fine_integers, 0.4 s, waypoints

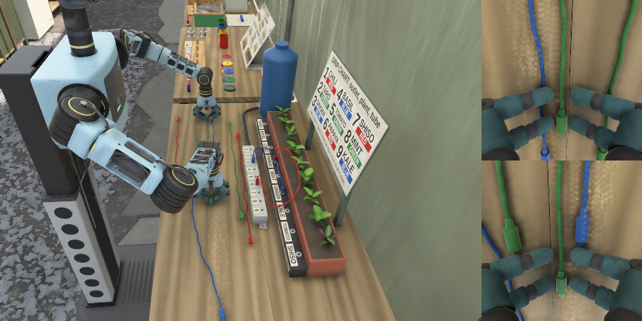R 386 -47 -1, 2 2 -100, 100 1 2, 17, tips 19 -16 109, 19 17 109, -19 16 109, -19 -17 109. L 381 477 -1, 2 -2 -100, -100 0 -2, 17, tips 19 16 109, 19 -16 109, -19 -17 109, -19 16 109. Base. Camera 376 -958 926, 9 77 -63, 100 -9 3
38559,-4701,-131,-22074,-22345,-372,1655,1857,-1613,10946,1857,1663,10898,-1857,1637,10920,-1857,-1656,10916,38144,47701,-71,22202,-22207,509,1658,1859,1633,10872,1857,-1646,10913,-1857,-1651,10890,-1857,1627,10895,0,0,0

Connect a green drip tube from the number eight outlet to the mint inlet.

38455,-4794,-1023,-22128,-22382,-396,412,1857,-878,10937,1857,991,10921,-1857,1137,10920,-1857,-1156,10917,38114,47555,-974,22268,-22226,438,387,1858,907,10878,1857,-956,10916,-1857,-1151,10890,-1857,1127,10895,-13,13,0
